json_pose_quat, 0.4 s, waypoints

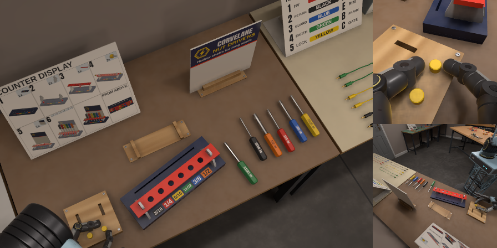R 351 428 843, 83 -30 -47, -35 -94 -1, 24, tips 0 -26 176, 30 122 160, 0 22 178, -30 124 157. Base. Camera 207 113 2275, 38 11 -92, 30 -95 1
{"arm": {"position": [0.351, 0.428, 0.843], "rotation": [0.086, 0.844, -0.153, 0.507], "gripper": 0.024, "thumb": [0.000, -0.026, 0.176], "index": [0.030, 0.122, 0.160], "middle": [0.000, 0.022, 0.178], "ring": [-0.030, 0.124, 0.157]}, "base": [0.000, 0.000, 0.000]}

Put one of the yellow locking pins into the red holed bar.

{"arm": {"position": [0.351, 0.426, 0.841], "rotation": [0.089, 0.845, -0.151, 0.505], "gripper": 0.004, "thumb": [0.000, -0.019, 0.176], "index": [0.030, 0.124, 0.157], "middle": [0.000, 0.017, 0.178], "ring": [-0.030, 0.125, 0.157]}}
